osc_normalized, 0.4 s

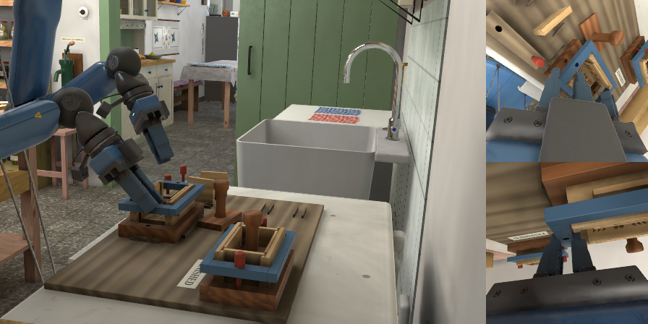R 441 -55 84, 69 1 -73, -1 100 0, 18. L 390 136 127, 51 -21 -83, 51 -71 49, 23. Base. Camera 825 -974 397, -22 95 -23, 97 24 4

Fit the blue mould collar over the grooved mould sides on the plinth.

[-0.001, 0.000, -0.047, 0.000, 0.000, 0.000, 1.00, 0.000, 0.000, 0.000, 0.000, 0.000, 0.000, 0.50, 0.000, 0.000, 0.000]
